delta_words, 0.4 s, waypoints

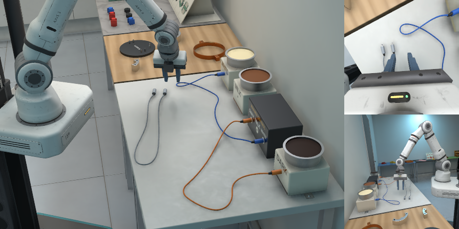R -29 991 1808, 5 94 33, 99 0 -15, 33. Base. Camera 1074, -2 54 84, 100 3 0

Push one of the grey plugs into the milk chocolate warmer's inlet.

R left 31 down 28 away 30 ccw 5 B500500500
